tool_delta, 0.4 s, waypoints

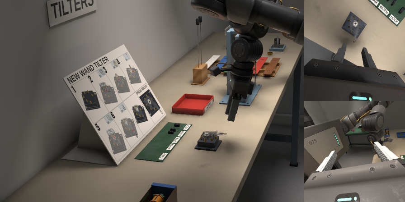R 365 317 1673, 7 7 -99, -100 0 -7, 110. L 210 574 1465, -24 97 0, 1 0 100, 45. Base. Camera 672, -2 33 94, 100 6 0

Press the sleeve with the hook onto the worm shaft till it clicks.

done
